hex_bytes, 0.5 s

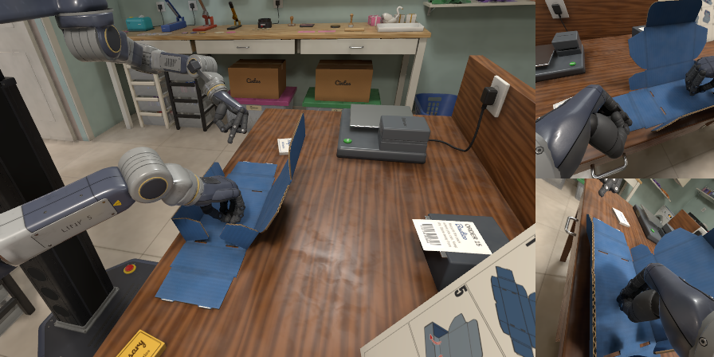R -117 432 525, 10 99 12, 65 -16 74, 0, tips 13 45 122, 20 50 125, 4 48 124, -13 51 122, -27 53 109. L -120 367 778, -13 82 -56, -97 1 23, 0, tips 21 -44 80, 17 -47 124, 6 -44 74, -10 -40 66, -22 -39 59. Base. Camera 448, -2 54 84, 100 4 0

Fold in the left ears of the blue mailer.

8017FE7FF800800800FFF80180F8058008008008008008008008008008008008007FB7EC7FD800800800FFF800800800800800800800800800800800800800800800800800800
